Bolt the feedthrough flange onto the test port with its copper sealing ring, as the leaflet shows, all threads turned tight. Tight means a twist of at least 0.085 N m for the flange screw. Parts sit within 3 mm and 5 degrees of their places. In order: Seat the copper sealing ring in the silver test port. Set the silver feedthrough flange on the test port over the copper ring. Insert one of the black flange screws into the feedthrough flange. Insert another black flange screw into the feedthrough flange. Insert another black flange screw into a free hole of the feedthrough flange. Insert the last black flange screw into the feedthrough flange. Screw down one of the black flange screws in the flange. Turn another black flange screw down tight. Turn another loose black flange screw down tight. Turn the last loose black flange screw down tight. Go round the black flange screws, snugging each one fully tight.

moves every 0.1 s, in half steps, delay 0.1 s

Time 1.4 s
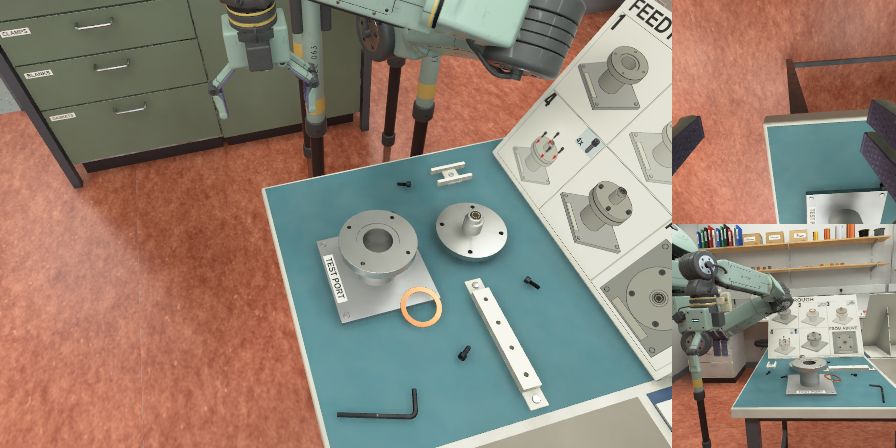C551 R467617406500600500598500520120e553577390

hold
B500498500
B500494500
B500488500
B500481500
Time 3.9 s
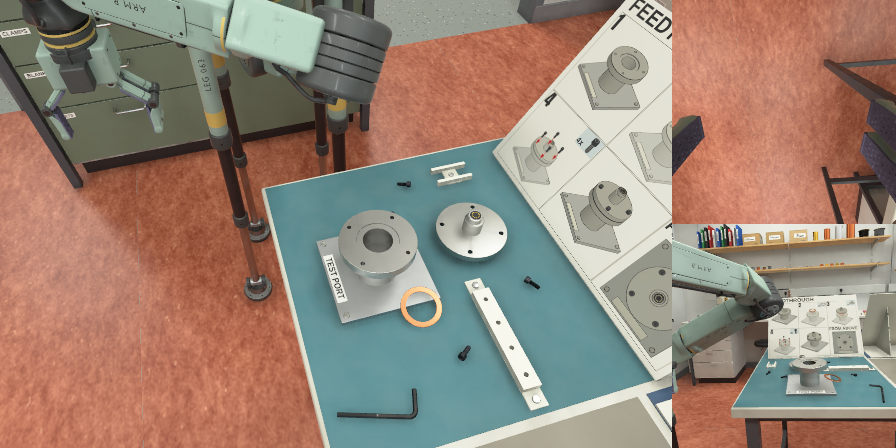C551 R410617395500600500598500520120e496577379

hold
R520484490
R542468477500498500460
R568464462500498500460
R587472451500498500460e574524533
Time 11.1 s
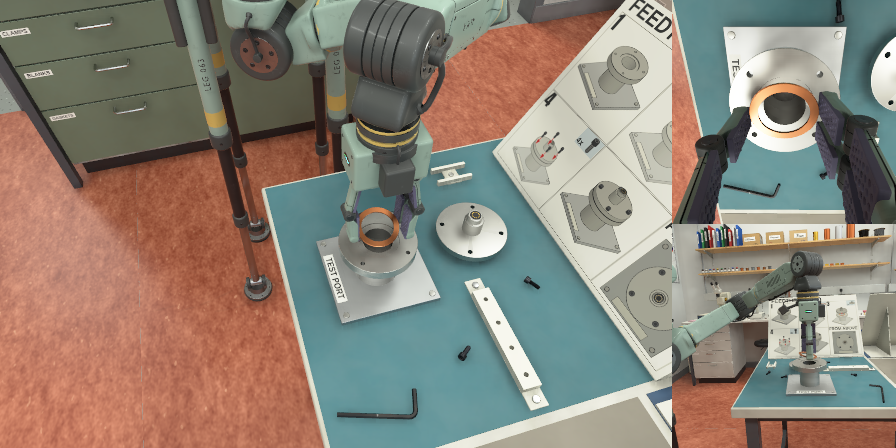C551 R507617349500600500596500527054e543584427

R505502496502500499500
R503506496
R499508498
R500508500
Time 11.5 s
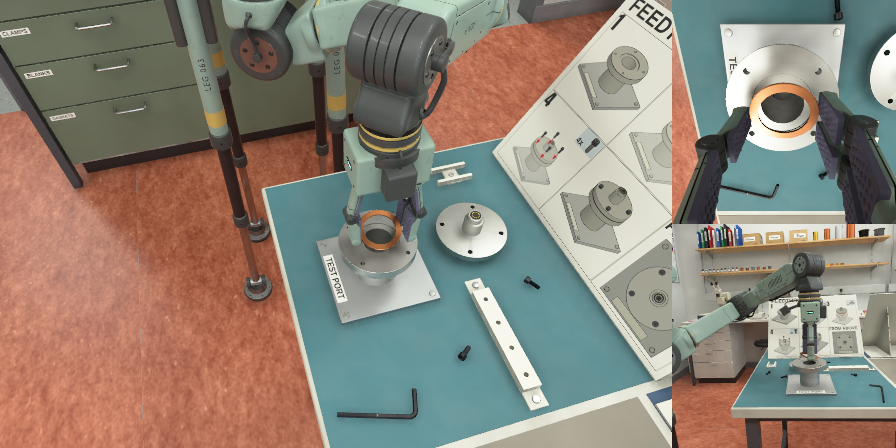C551 R508618348500600500596500527054e543584427

R500510500
R500512500
R500510500
R500510500
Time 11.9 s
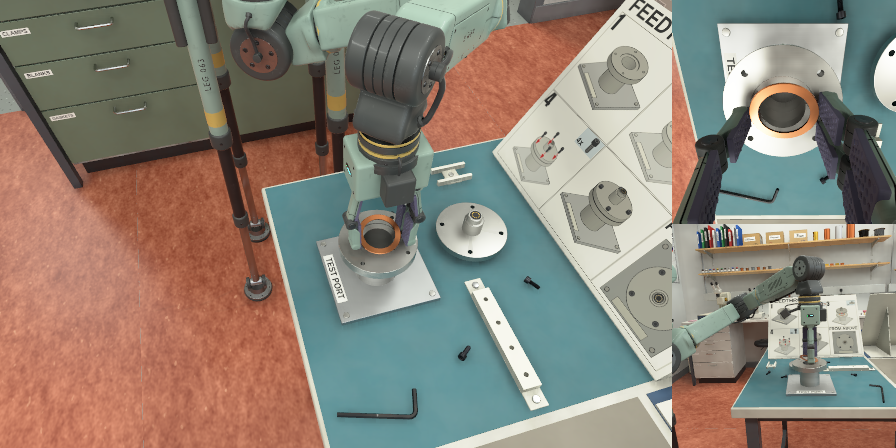C551 R508620348500600500596500527054e544585427

R500510500e500498504
R500506500
hold
hold
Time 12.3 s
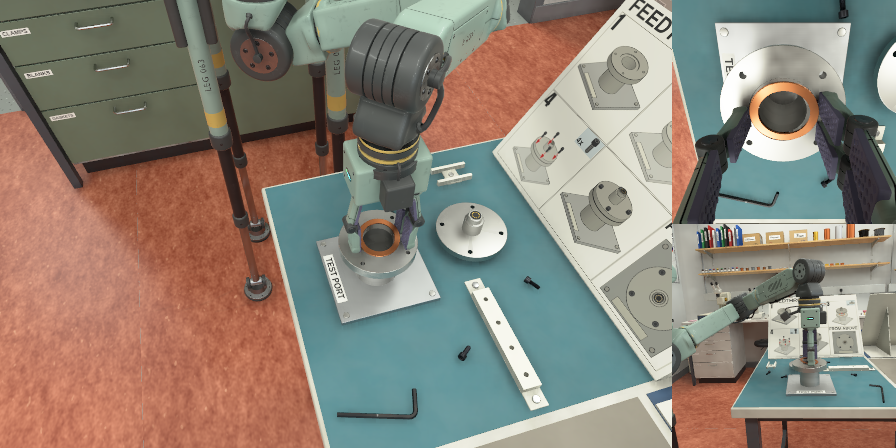C551 R508622348500600500596500527054e544585427

R500500500500500500510
hold
hold
hold
hold
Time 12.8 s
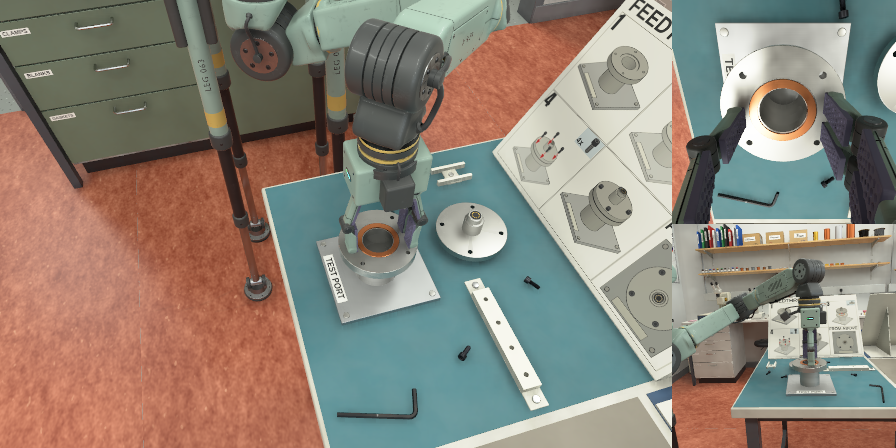C551 R508622348500600500596500527065e544585427

hold
R500496504
R499492507500500500480
R498494505
hold
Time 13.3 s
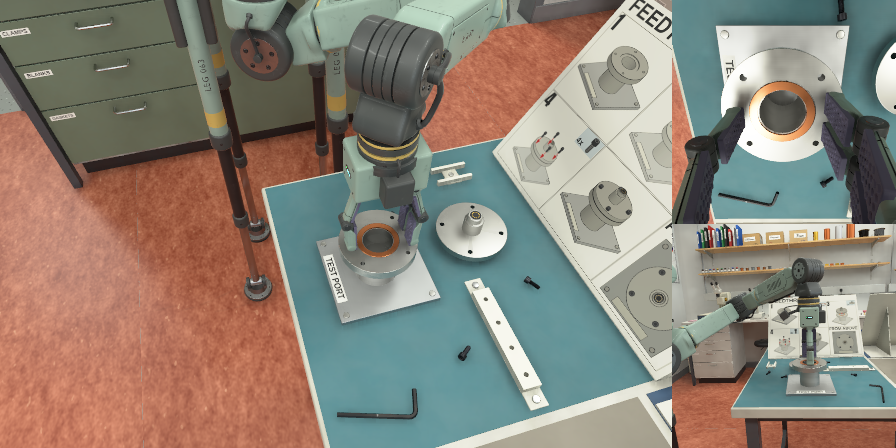C551 R508621349500600500596500527064e544585428

R500500500
hold
hold
hold
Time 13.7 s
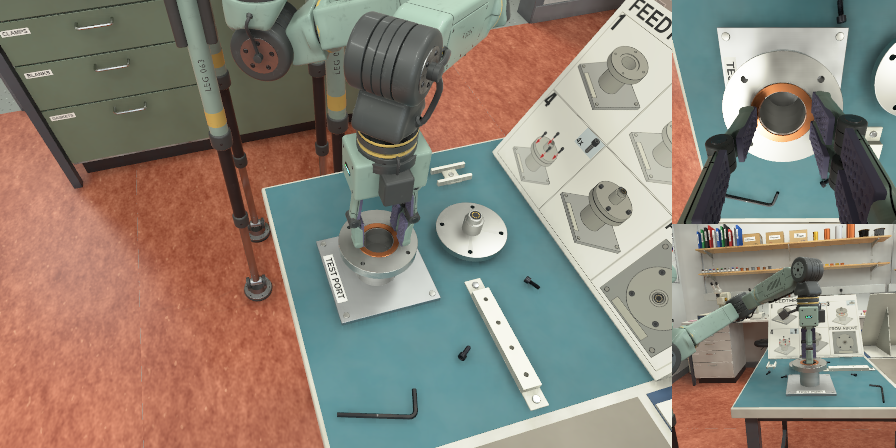C551 R508621349500600500596500527045e544584428

R500502500
R500504500
R500506500
R500506500
R501504502
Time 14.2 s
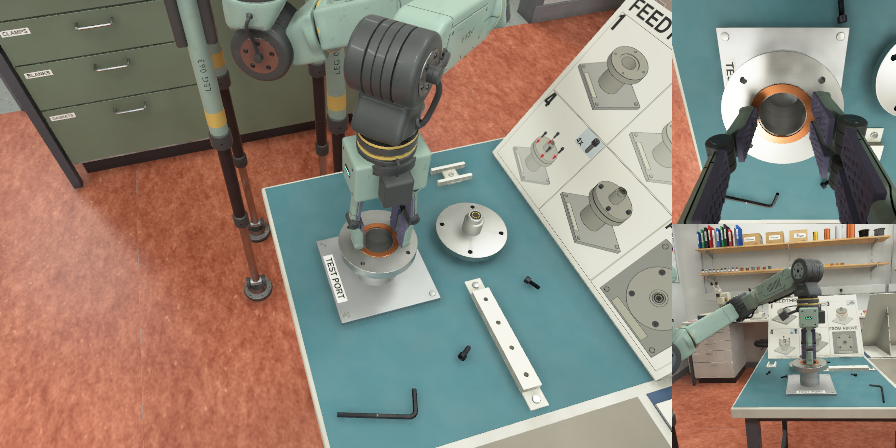C551 R508621349500600500596500527045e544585428

R502502504
R499502503
R496502500
R496502497
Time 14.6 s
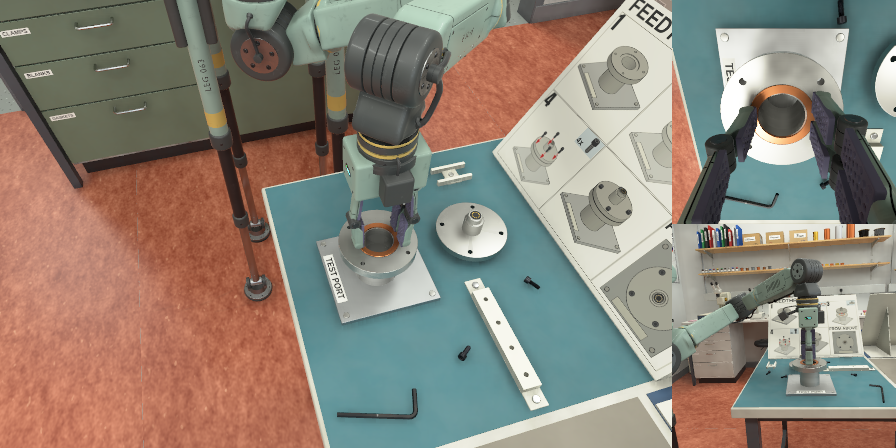C551 R508621350500600500596500527045e544585428

R497502495
R502502495
R505502497
R506502504
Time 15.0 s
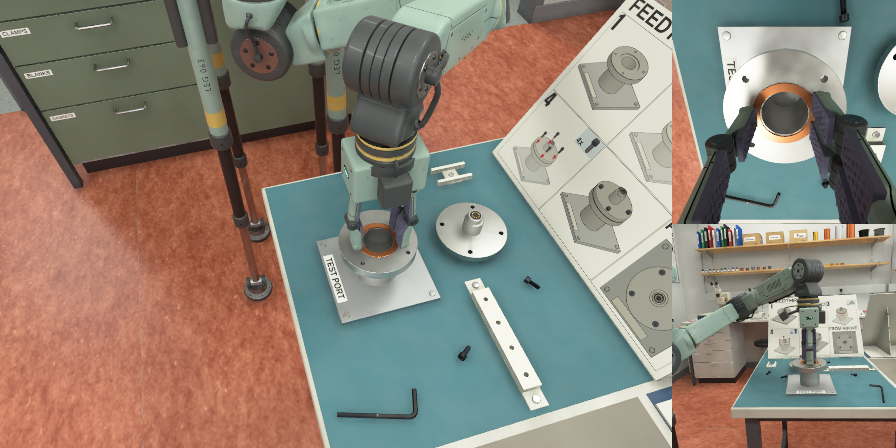C551 R507621349500600500596500527045e544585428

R503502507
R499502503
hold
R499502498
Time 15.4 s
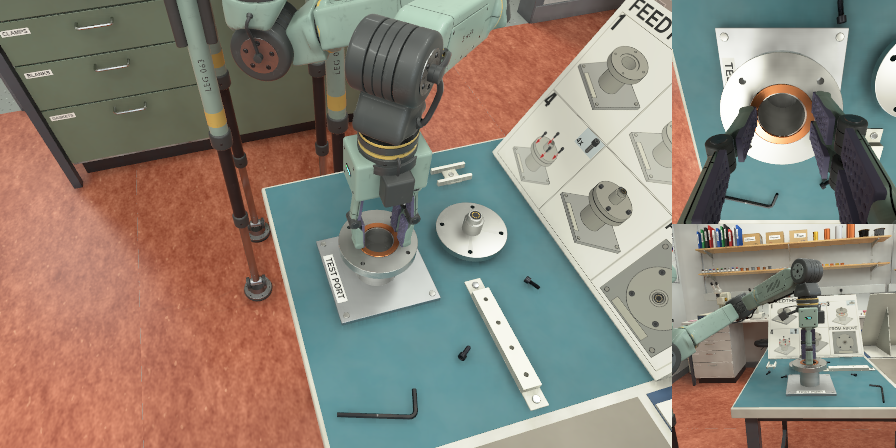C551 R508621349500600500596500527045e544585428

R499502498
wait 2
R513490505500494500500
R534478515500488500515
R568482529500482500500
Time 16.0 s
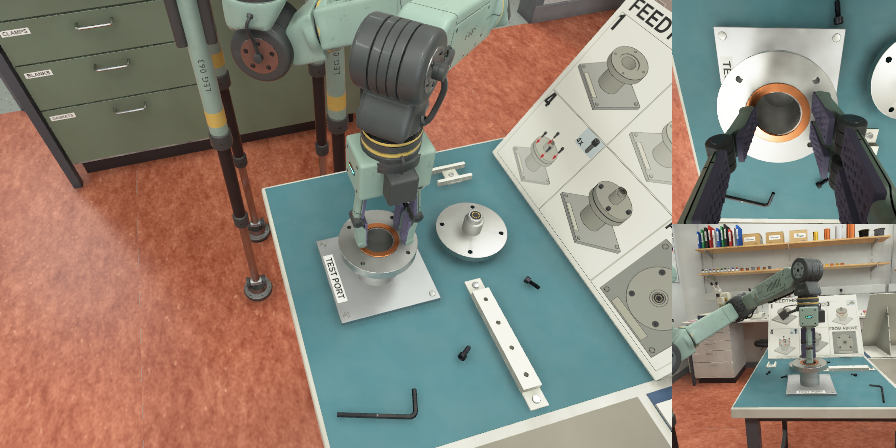C551 R510620350500600500595500530045e544585429

R596496542500478500500
R612508548500476500500
R608514548500478500500
R591520541499480498500e507504561
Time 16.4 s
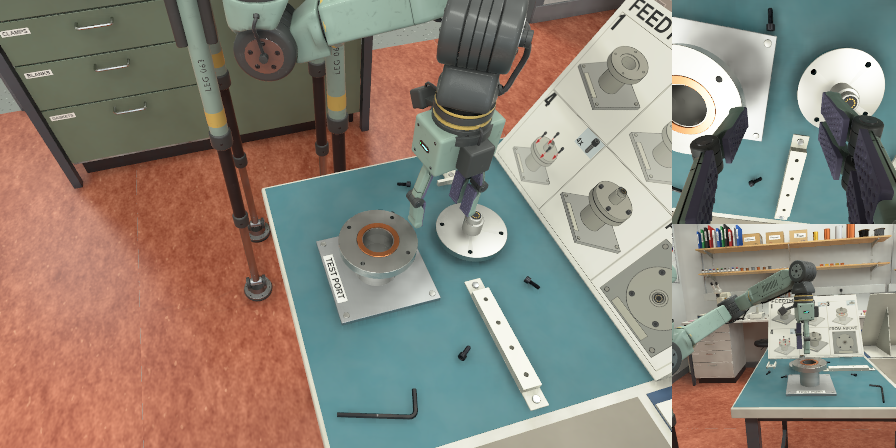C551 R531620359499600500589500545060e548586441

R574526533499480498500e498484555
R543524519e496484533
R512518506502496499500e498496510
hold
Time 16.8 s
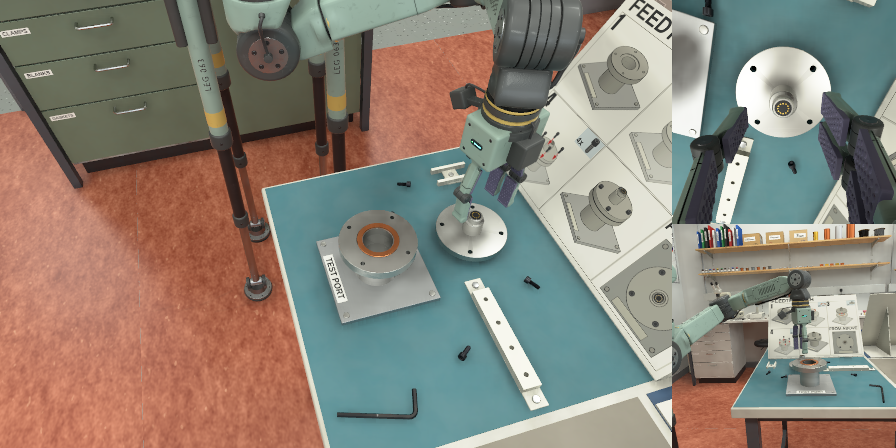C551 R544625365500600500584500554060e548586452

R499502498
hold
hold
R498516501500500500486
R498532501
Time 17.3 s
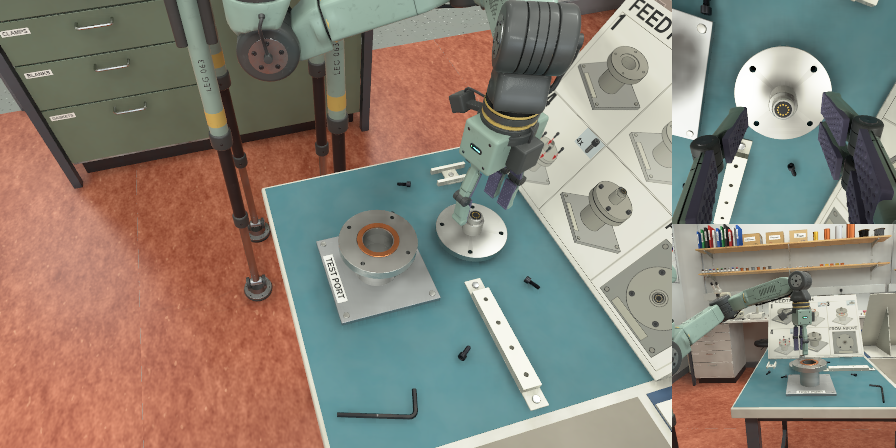C551 R544625365500600500584500555060e548586452

R500540500
R500536500
R498526501498500501500
R500516500
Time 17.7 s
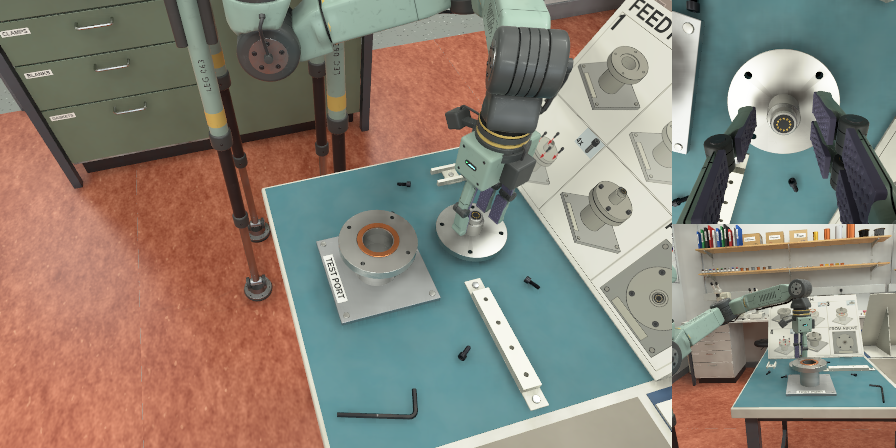C551 R543633365500600500584500555046e549589453

R500508500
R500502500
hold
R500500500500500500460
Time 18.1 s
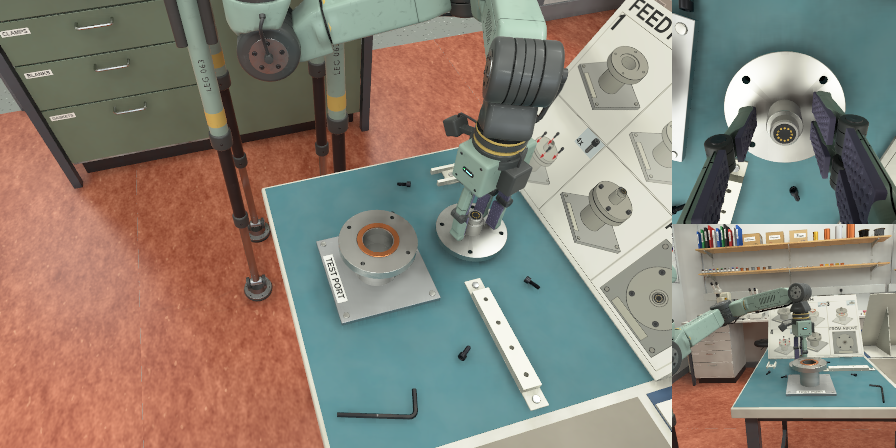C551 R543635365500600500584500555046e550591453

R500500500500500500460
R500500500500500500460
R500500500500500500462
hold
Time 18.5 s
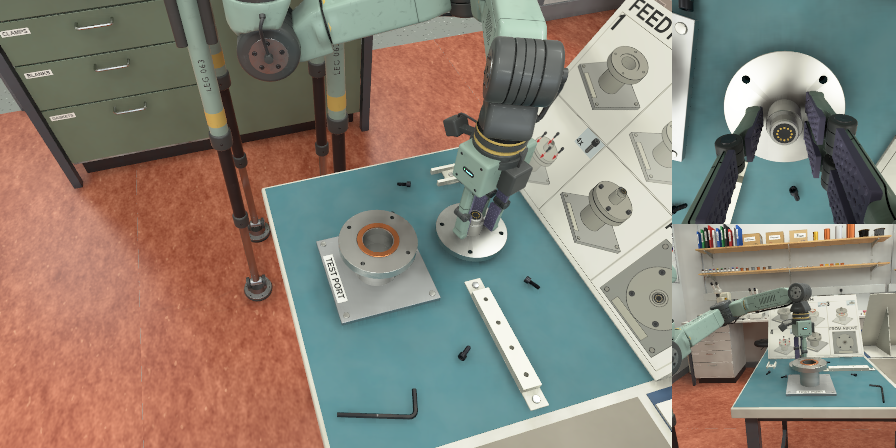C551 R543635365500600500584500555030e550591453

hold
hold
hold
R500480500
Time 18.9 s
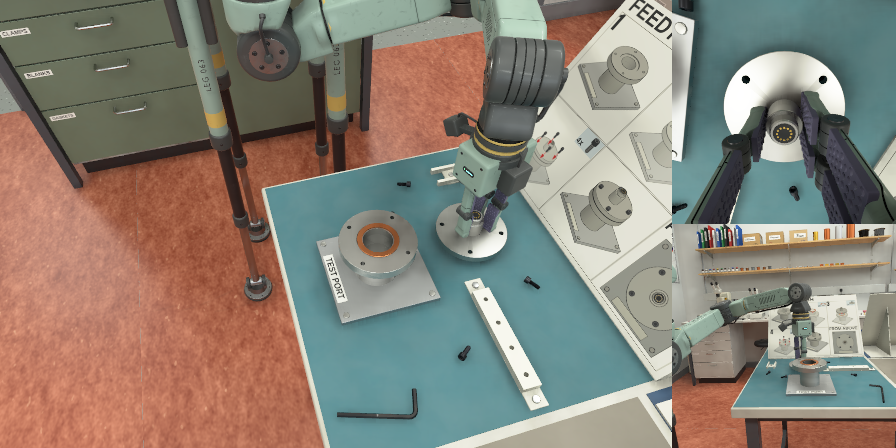C551 R543635365500600500584500555027e550591453

R497460499
R483430493499506498500
R466412485499512498500
R446416475500514500500
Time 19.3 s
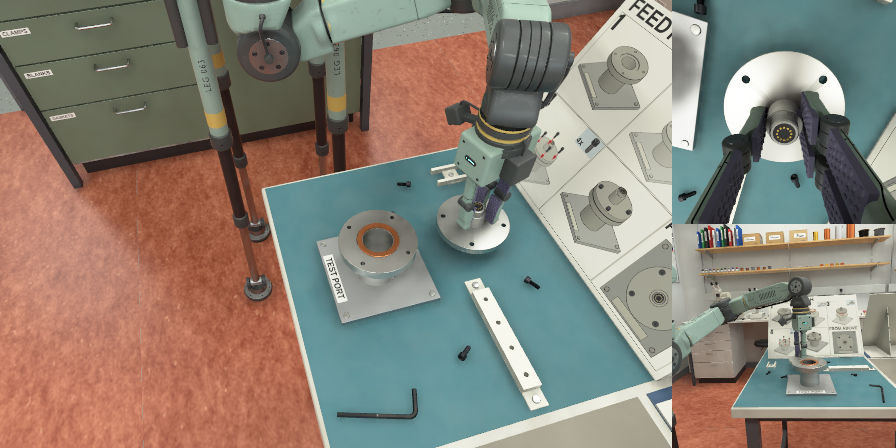C551 R542628364500600500585500553027e549587452

R431436471500514500500
R421450465500516500500
R415460463500518500500e481470447
R415472461500518500500e480474450
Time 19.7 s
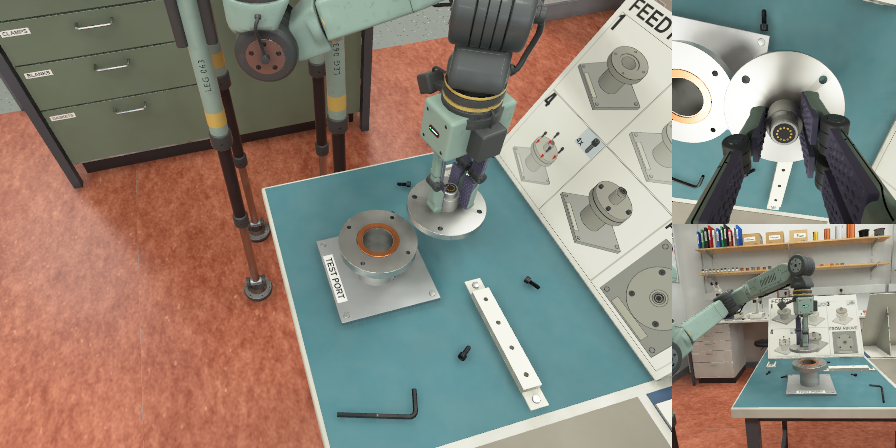C551 R528614358500600500590500543027e545580442

R415482463500518500500e480482445
R430498470500518500500e487496455
R452512479500514500500e493502472
R475516490498508501500
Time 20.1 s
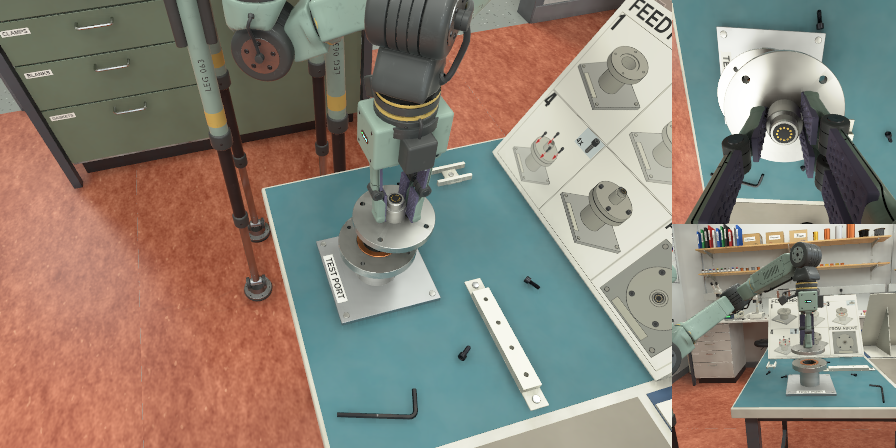C551 R510611350500600500595499531027e541576431

R495510498
R501504502
hold
hold
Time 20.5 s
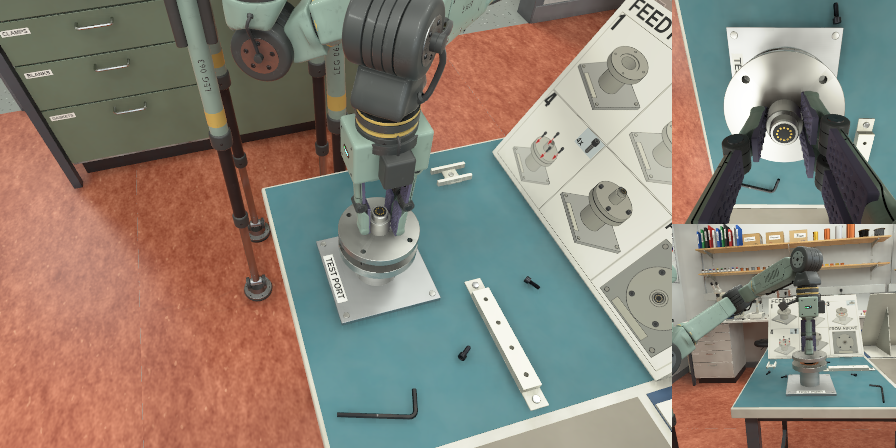C551 R507614349500600500596500527027e541577429

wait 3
R503492501
hold
R501494502
hold
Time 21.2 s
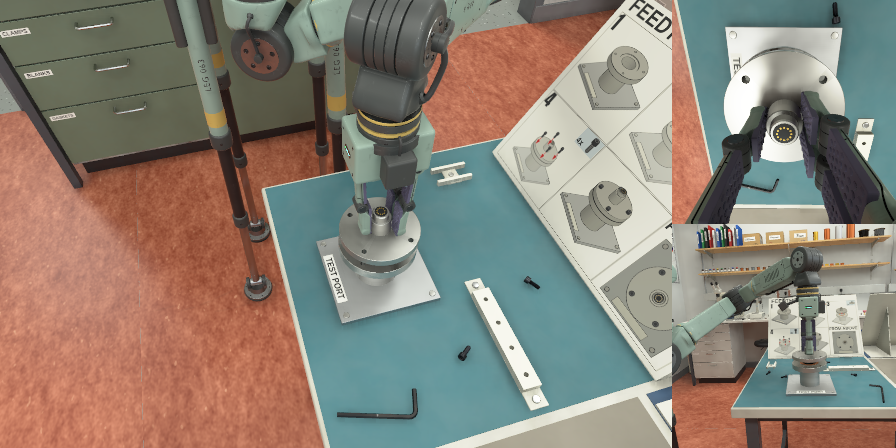C551 R508614349500600500596500528027e541577430

hold
hold
R498498501
R498502501
R498504501
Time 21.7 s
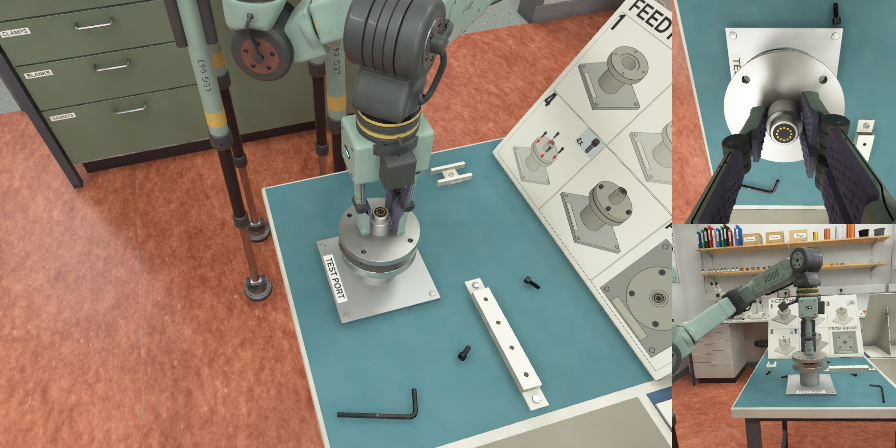C551 R507615349500600500596500527027e541578430

R500504500
R500504500
R498504501
R498504501
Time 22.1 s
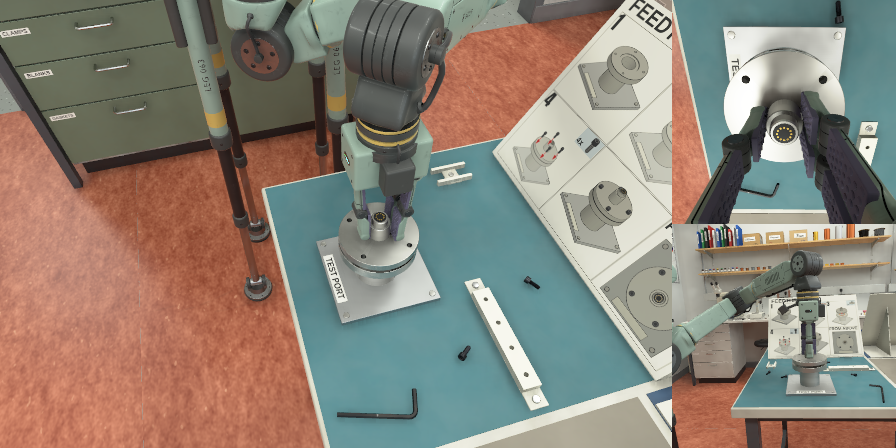C551 R507617349500600500596500527027e542579430

R501504502
R501504502
R500504500
R500494500
hold
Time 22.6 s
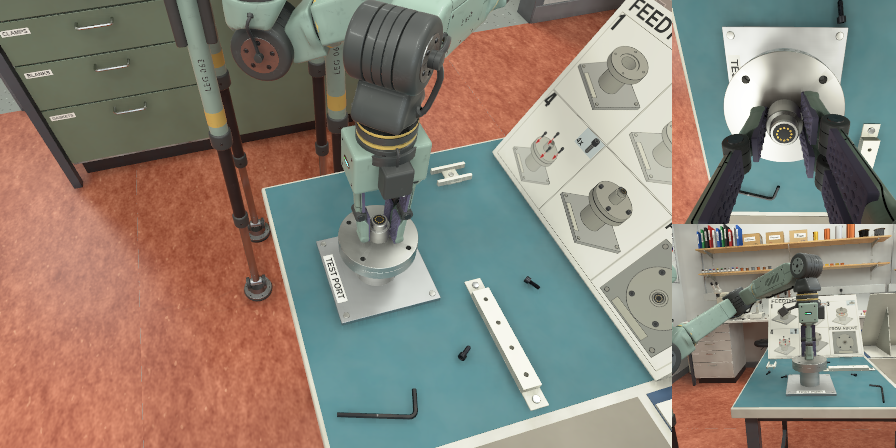C551 R507618349500600499596500527027e542579430

hold
hold
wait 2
R501500502500500500513
hold
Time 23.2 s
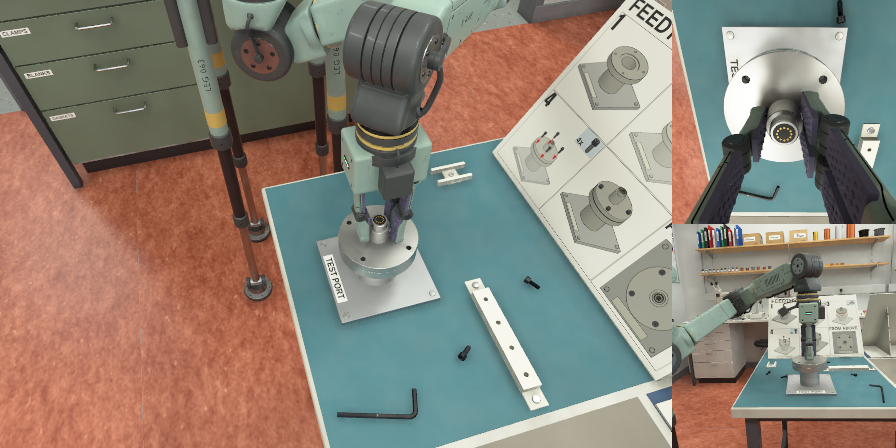C551 R507618349500600500596500527027e542579430

hold
hold
hold
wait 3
R499500498
